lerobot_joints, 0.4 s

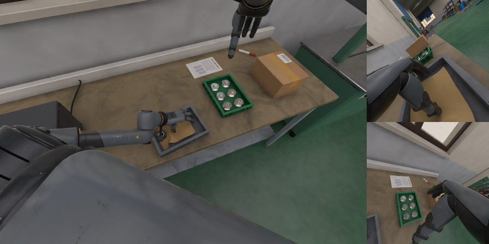R joints 93 36 -63 84 -117 87 -115, 583 64 1266, 0 0 -100, 100 0 0, 96, tips 17 -13 122, 29 106 123, 6 107 125, -18 107 121. L joints 0 57 -50 102 -6 -6 47, 466 189 857, 23 -17 -96, -76 58 -29, 87, tips 17 5 123, 28 -98 125, 6 -99 125, -17 -98 121. Torso joints 806. Camera 111 27 1545, 47 21 -86, 41 -91 0
{"right_j1.pos": 92.7, "right_j2.pos": 36.3, "right_j3.pos": -62.7, "right_j4.pos": 84.0, "right_j5.pos": -117.0, "right_j6.pos": 87.2, "right_j7.pos": -115.1, "right_grip.pos": 100, "right_thumb_x.pos": 16.8, "right_thumb_y.pos": -12.7, "right_thumb_z.pos": 121.9, "right_index_x.pos": 29.1, "right_index_y.pos": 106.0, "right_index_z.pos": 123.5, "right_middle_x.pos": 5.6, "right_middle_y.pos": 107.0, "right_middle_z.pos": 124.6, "right_ring_x.pos": -18.0, "right_ring_y.pos": 106.8, "right_ring_z.pos": 121.1, "left_j1.pos": 0.0, "left_j2.pos": 57.4, "left_j3.pos": -50.3, "left_j4.pos": 101.6, "left_j5.pos": -5.5, "left_j6.pos": -6.1, "left_j7.pos": 47.5, "left_grip.pos": 90, "left_thumb_x.pos": 16.7, "left_thumb_y.pos": 5.1, "left_thumb_z.pos": 123.4, "left_index_x.pos": 28.2, "left_index_y.pos": -97.6, "left_index_z.pos": 124.6, "left_middle_x.pos": 5.6, "left_middle_y.pos": -98.5, "left_middle_z.pos": 124.7, "left_ring_x.pos": -17.2, "left_ring_y.pos": -98.3, "left_ring_z.pos": 120.9, "t1.pos": 806.1}

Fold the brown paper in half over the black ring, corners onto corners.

{"right_j1.pos": 92.7, "right_j2.pos": 36.3, "right_j3.pos": -62.7, "right_j4.pos": 83.8, "right_j5.pos": -117.0, "right_j6.pos": 87.2, "right_j7.pos": -115.2, "right_grip.pos": 100, "right_thumb_x.pos": 16.8, "right_thumb_y.pos": -12.7, "right_thumb_z.pos": 121.9, "right_index_x.pos": 29.1, "right_index_y.pos": 105.9, "right_index_z.pos": 123.5, "right_middle_x.pos": 5.6, "right_middle_y.pos": 107.0, "right_middle_z.pos": 124.6, "right_ring_x.pos": -18.0, "right_ring_y.pos": 106.8, "right_ring_z.pos": 121.1, "left_j1.pos": 1.9, "left_j2.pos": 56.3, "left_j3.pos": -51.4, "left_j4.pos": 100.2, "left_j5.pos": -5.0, "left_j6.pos": -6.5, "left_j7.pos": 47.4, "left_grip.pos": 90, "left_thumb_x.pos": 17.1, "left_thumb_y.pos": 4.1, "left_thumb_z.pos": 123.3, "left_index_x.pos": 27.9, "left_index_y.pos": -97.6, "left_index_z.pos": 124.5, "left_middle_x.pos": 5.6, "left_middle_y.pos": -98.6, "left_middle_z.pos": 124.7, "left_ring_x.pos": -16.9, "left_ring_y.pos": -98.4, "left_ring_z.pos": 120.9, "t1.pos": 805.7}
